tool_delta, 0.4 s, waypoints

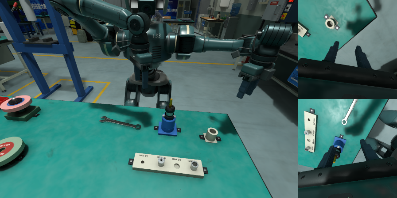R -30 260 496, 1 100 0, -44 1 90, 66. L 378 281 441, 0 100 0, 89 1 45, 44. Base. Camera 515, 0 58 82, 100 -1 0

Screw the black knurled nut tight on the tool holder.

R515513500499500500500 L500500500 B500500500
